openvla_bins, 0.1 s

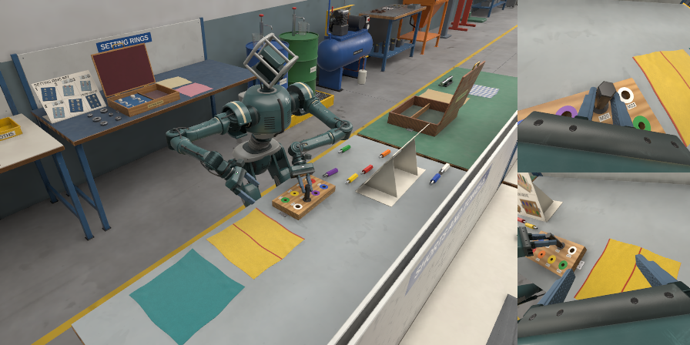R -20 80 1449, 75 60 27, -14 55 -82, 110. L 226 80 1666, 23 93 -30, -96 17 -22, 27. Base. Camera 1889, -3 -84 -54

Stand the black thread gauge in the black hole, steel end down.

128 128 128 128 128 128 255 128 129 130 128 128 128 0 128 128 128
